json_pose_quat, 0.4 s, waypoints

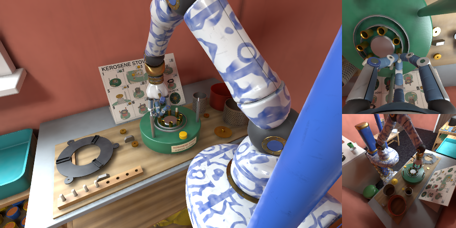R 500 96 911, 0 0 -100, 66 75 0, 5, tips 0 -10 146, 10 5 146, -8 5 146. Base. Camera -107 336 1366, 73 -36 -58, -46 -89 -3
{"arm": {"position": [0.500, 0.096, 0.911], "rotation": [0.000, 0.350, 0.937, -0.001], "gripper": 0.005, "thumb": [0.000, -0.010, 0.146], "index": [0.010, 0.005, 0.146], "middle": [-0.008, 0.005, 0.146]}, "base": [0.000, 0.000, 0.000]}

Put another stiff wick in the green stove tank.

{"arm": {"position": [0.500, 0.096, 0.904], "rotation": [0.001, 0.350, 0.937, 0.000], "gripper": 0.000, "thumb": [0.000, -0.001, 0.142], "index": [-0.002, -0.001, 0.139], "middle": [0.003, -0.001, 0.139]}}
